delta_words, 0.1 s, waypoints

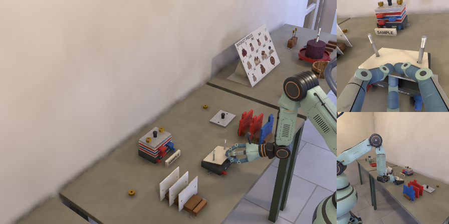R 259 1197 1357, -90 35 25, 42 59 69, 5, tips 0 -7 147, 8 5 146, -12 8 147. Base. Camera 1269, -1 57 82, 100 2 0

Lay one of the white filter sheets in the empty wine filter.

R up 1 tipaway 0 open 16t500490500i506504500m492504499 B500500500
